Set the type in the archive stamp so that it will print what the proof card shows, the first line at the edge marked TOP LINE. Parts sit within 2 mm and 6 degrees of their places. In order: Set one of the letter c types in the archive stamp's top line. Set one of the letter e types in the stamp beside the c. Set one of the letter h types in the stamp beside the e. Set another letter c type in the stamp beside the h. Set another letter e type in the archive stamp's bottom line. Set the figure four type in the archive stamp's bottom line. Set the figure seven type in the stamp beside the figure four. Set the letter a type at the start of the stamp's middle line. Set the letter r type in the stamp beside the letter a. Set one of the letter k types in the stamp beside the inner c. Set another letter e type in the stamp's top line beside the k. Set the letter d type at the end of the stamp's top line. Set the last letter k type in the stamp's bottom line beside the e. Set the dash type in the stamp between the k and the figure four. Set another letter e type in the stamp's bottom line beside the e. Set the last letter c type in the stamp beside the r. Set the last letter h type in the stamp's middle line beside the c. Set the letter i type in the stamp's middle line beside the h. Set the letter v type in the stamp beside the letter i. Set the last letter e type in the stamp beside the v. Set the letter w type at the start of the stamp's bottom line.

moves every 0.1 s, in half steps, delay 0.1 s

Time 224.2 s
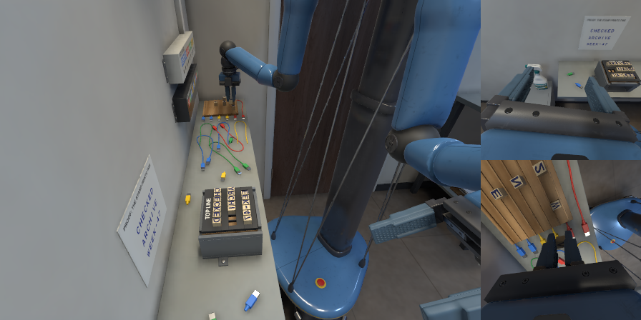C537 R489617531500600501598500479017e544574478 L542566286409542496503516599094e594574362

R450494406498548502500
R450494408498548500500
R461492402498548500500
R474492397498548502500
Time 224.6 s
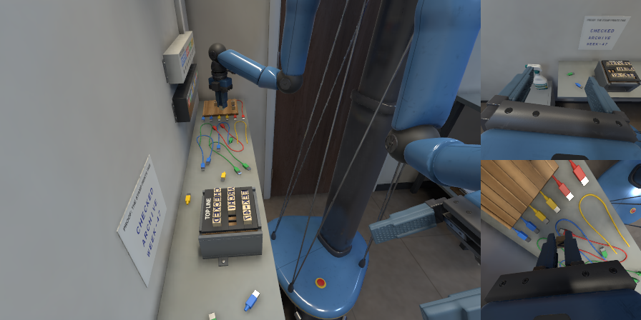C537 R478615511501600501584500445017e547574474 L542566286409542496503516599094e594574362

R487492395500550502500
R496490393500550500500
R500490392498548500500
R502492394498548502500
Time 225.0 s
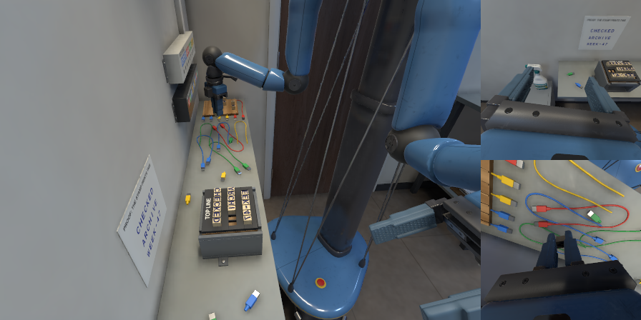C537 R476613487500600501557501418017e551574472 L542566286409542496503516599094e594574362

R503492395498548502500
R504492393498548500500
R506492393498548500500
R506492393498548502500
